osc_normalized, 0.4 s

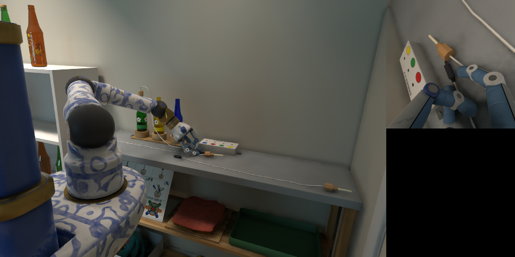R 572 -98 17, 14 -71 -69, -12 68 -73, 33, tips 0 28 102, 21 8 145, -21 8 145. Base. Camera -408 -462 424, 89 36 -28, 38 -92 2

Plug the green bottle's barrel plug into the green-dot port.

[0.000, 0.000, 0.000, 0.000, 0.000, 0.000, 0.79, 0.000, 0.000, 0.000, -0.136, -0.066, -0.032, 0.137, -0.069, -0.041, 0.000, 0.000, 0.000]
